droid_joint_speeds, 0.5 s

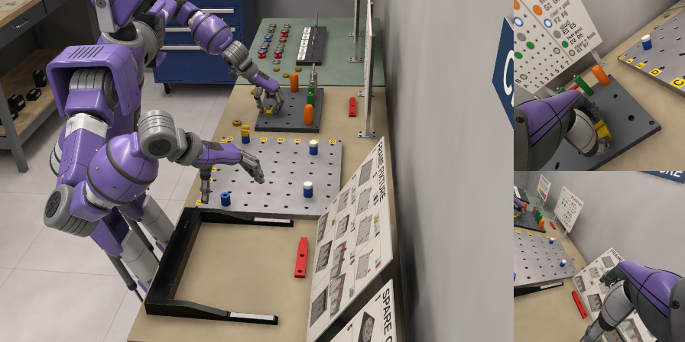R joints 20 59 36 114 90 -91 -20, 388 -383 243, 14 10 -98, 81 56 17, 96, tips 15 -12 123, 21 106 124, 4 106 125, -13 107 122. L joints 100 98 -116 122 39 -33 52, 357 395 18, 0 0 -100, -100 -1 0, 28, tips 15 -26 124, 24 -69 125, 6 -69 125, -10 -40 64. Torso joints 494. Base. Camera 626 -1335 924, -15 82 -55, 99 15 -6

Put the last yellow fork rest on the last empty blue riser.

[0.00, 0.00, 0.00, 0.00, 0.00, 0.00, 0.00, 0.00, 0.000, 0.000, 0.000, 0.000, 0.000, 0.000, 0.000, 0.000, 0.000, 0.000, 0.000, 0.000, 0.00, 0.08, 0.17, 0.08, 0.25, -0.11, -0.23, 0.87, 0.000, 0.000, 0.000, 0.000, 0.000, 0.000, 0.000, 0.000, 0.000, 0.000, -0.002, -0.010, 0.000, 0.000, 0.000, 0.000]
